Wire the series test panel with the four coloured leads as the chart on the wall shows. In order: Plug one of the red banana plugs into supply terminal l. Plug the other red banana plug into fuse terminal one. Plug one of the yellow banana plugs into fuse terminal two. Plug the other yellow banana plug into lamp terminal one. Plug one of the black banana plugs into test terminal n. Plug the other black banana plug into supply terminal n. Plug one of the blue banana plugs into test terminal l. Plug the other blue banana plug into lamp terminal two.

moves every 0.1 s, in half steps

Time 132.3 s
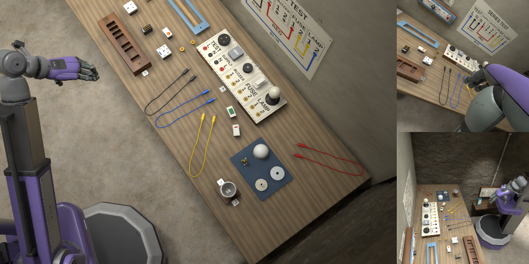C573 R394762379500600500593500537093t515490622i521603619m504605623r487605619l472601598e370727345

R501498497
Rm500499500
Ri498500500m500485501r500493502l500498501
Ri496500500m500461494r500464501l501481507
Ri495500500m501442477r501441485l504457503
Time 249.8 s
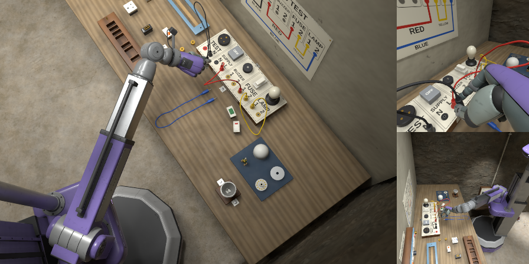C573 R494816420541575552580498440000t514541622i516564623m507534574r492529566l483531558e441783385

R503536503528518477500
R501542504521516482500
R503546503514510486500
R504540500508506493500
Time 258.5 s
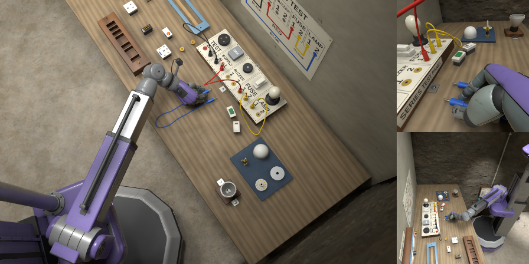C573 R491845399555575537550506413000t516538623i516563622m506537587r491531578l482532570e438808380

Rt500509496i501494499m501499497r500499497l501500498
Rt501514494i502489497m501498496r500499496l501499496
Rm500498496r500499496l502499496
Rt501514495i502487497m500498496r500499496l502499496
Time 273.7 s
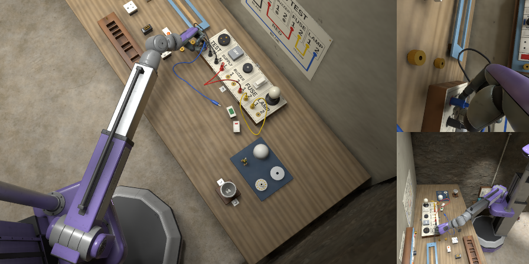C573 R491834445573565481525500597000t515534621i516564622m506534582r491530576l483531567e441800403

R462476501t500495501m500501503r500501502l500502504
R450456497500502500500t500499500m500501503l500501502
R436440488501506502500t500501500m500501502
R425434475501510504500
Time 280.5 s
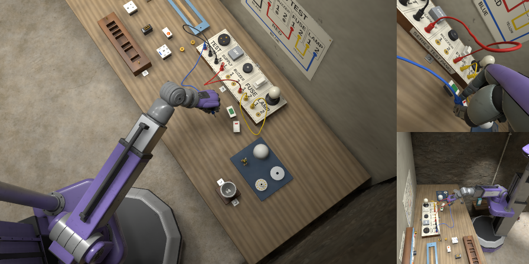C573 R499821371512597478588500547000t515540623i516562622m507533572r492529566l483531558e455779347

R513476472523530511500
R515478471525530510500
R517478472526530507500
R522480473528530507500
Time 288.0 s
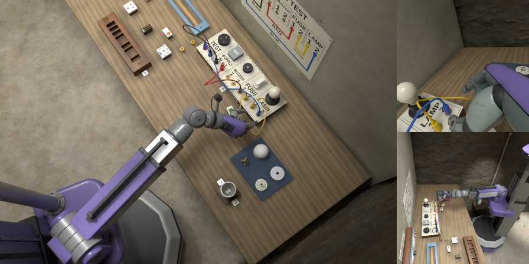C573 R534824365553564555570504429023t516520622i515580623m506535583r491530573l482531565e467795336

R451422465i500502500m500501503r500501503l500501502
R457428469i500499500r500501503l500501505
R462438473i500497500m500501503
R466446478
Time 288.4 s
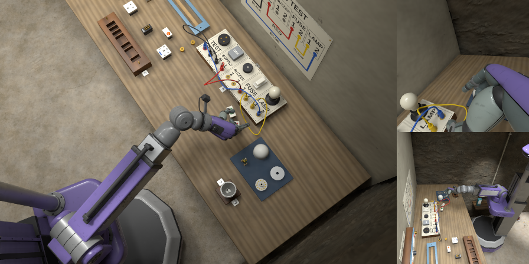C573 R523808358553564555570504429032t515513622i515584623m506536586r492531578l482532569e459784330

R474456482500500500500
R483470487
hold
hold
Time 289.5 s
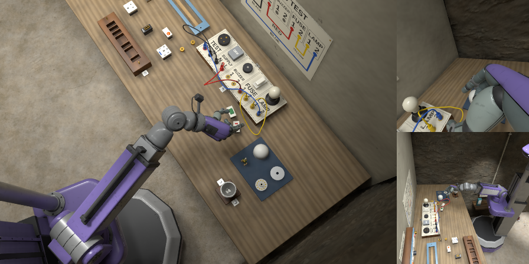C573 R519802356553565555570504429032t515512622i515582623m506536587r492532578l482532570e455779328

done
